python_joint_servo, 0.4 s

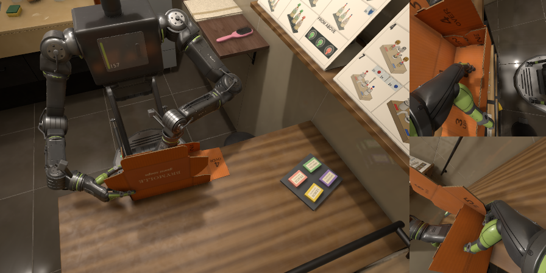R joints 15 24 -6 90 92 -63 22, 493 -118 913, -18 96 -19, 98 16 -13, 62, tips 18 -7 123, 15 96 126, 6 44 74, -10 40 66, -21 39 60. L joints 58 28 -69 102 64 -81 9, 412 44 853, -23 24 -94, -48 82 32, 96, tips 17 28 114, 21 -117 118, 5 -118 117, -12 -113 118, -28 -109 98. Torso joints 418. Base. Camera 963 -26 1734, -55 23 -81, 35 93 3
right.servo_j([0.268, 0.414, -0.103, 1.576, 1.612, -1.091, 0.381])
right.gripper.move(0.062)
right.move_thumb(0.018, -0.007, 0.123)
right.move_index(0.015, 0.096, 0.126)
right.move_middle(0.006, 0.044, 0.074)
right.move_ring(-0.010, 0.040, 0.066)
right.move_little(-0.021, 0.039, 0.060)
left.servo_j([1.009, 0.487, -1.202, 1.788, 1.120, -1.420, 0.164])
left.gripper.move(0.096)
left.move_thumb(0.017, 0.028, 0.114)
left.move_index(0.021, -0.117, 0.118)
left.move_middle(0.005, -0.118, 0.117)
left.move_ring(-0.012, -0.113, 0.118)
left.move_little(-0.028, -0.109, 0.098)
torso.move(0.418)
base.move(0.000, 0.000, 0.000)

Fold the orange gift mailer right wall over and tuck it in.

right.servo_j([0.249, 0.410, -0.101, 1.601, 1.596, -1.069, 0.403])
right.gripper.move(0.061)
right.move_thumb(0.019, -0.007, 0.123)
right.move_index(0.015, 0.095, 0.126)
right.move_middle(0.007, 0.043, 0.075)
right.move_ring(-0.010, 0.040, 0.067)
left.servo_j([1.005, 0.476, -1.216, 1.750, 1.137, -1.437, 0.147])
left.move_thumb(0.015, 0.027, 0.115)
left.move_middle(0.004, -0.118, 0.118)
left.move_ring(-0.012, -0.113, 0.119)
left.move_little(-0.028, -0.110, 0.098)
